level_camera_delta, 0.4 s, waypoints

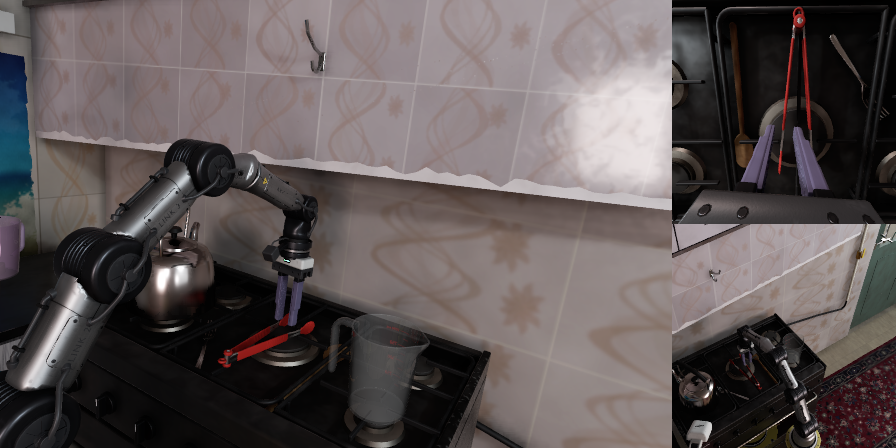R -62 412 858, -3 100 -6, -81 1 58, 27. Camera 507, 2 22 97, 99 -11 0

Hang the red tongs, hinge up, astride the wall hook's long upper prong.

R499543497501500498500
